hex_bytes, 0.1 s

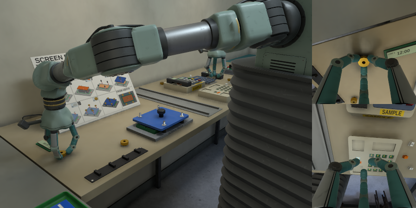R 306 309 1319, 0 100 0, 92 0 40, 25, tips 0 -20 147, 18 10 147, -18 10 146. L -292 413 707, 0 100 0, -90 0 44, 22, tips 0 18 146, 16 -10 146, -17 -10 146. Base. Camera 1229, 0 34 94, 100 0 0

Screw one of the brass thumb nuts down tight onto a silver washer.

800800800800800800D298008008008008008008008008008008017A8800800800F37800800800800800800800800800800800800
